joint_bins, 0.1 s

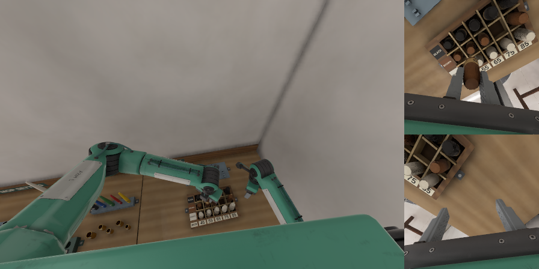R joints -8 20 -8 119 19 -107 -38, 387 -288 157, 0 0 -100, 82 -58 0, 80. L joints 65 8 -107 106 60 -79 64, 358 -63 182, 0 1 -100, -64 -77 0, 26. Torso joints 891. Base. Head -6 47. Camera 134 -10 882, 68 -7 -73, -11 -99 0

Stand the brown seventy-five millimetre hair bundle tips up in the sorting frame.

128 128 128 128 128 127 128 185 124 116 128 110 129 131 123 0 127 128 128 128 128 128
